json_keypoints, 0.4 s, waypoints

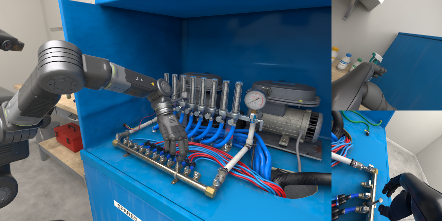R 365 -637 956, 0 0 -100, -41 -91 0, 25, tips 15 27 125, 23 67 125, 7 66 125, -10 40 66, -22 39 59. L 549 84 1140, 9 -98 -15, -96 -5 -27, 96, tips 15 12 123, 21 -106 124, 4 -106 125, -13 -107 122, -28 -104 102. Camera -95 -946 1315, 74 57 -34, 61 -79 0
{"right": {"points": [365.4, -637.0, 1076.0, 374.4, -616.4, 956.0, 355.8, -657.5, 956.0], "thumb": [15.3, 26.6, 124.7], "index": [23.3, 67.1, 125.3], "middle": [6.8, 66.4, 125.0], "ring": [-9.6, 39.8, 66.1], "little": [-21.7, 39.4, 59.2]}, "left": {"points": [537.3, 202.2, 1157.6, 492.9, 81.1, 1124.1, 604.4, 87.1, 1155.6], "thumb": [15.0, 11.9, 123.1], "index": [21.1, -105.6, 124.2], "middle": [4.0, -106.2, 125.3], "ring": [-12.6, -106.9, 121.5], "little": [-28.1, -104.4, 102.2]}}

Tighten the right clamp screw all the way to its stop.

{"right": {"points": [364.5, -637.2, 1057.8, 373.9, -617.0, 937.8, 355.2, -657.6, 937.9], "thumb": [15.8, 26.2, 124.4], "index": [23.6, 68.2, 125.5], "middle": [6.8, 66.5, 125.0], "ring": [-9.7, 39.7, 66.1], "little": [-21.6, 39.4, 59.3]}, "left": {"points": [536.7, 202.6, 1158.0, 492.3, 81.5, 1124.6, 603.8, 87.4, 1156.2]}}
